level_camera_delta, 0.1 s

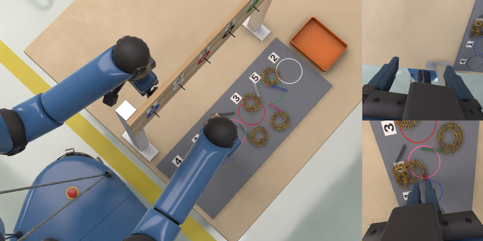R 109 1430 215, 7 99 9, 75 0 -66, 13. L -94 1298 333, 0 100 0, 67 0 -74, 94. Camera 1480, 0 98 18, 100 0 0

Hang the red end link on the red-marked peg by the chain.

R504515496 L500500500
